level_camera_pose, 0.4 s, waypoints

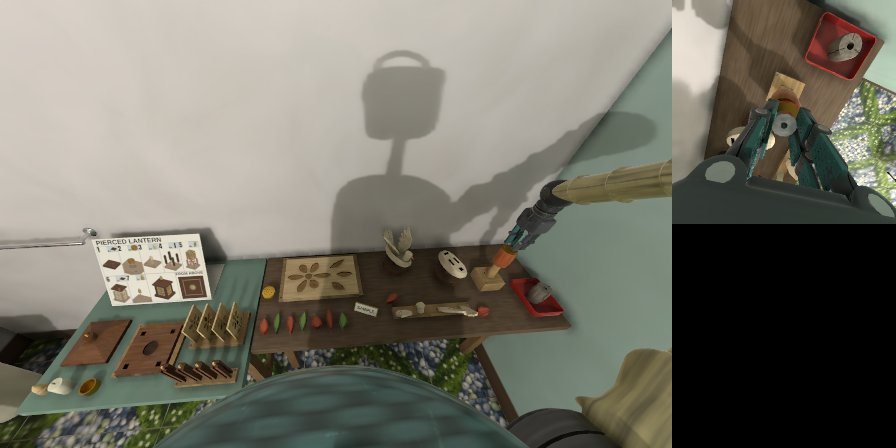R 680 646 568, -1 100 2, 16 2 -99, 26. Camera 918, -1 69 72, 100 1 0
R670661392499600502516502401026

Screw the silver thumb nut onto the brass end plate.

R669662392499600501516502401017
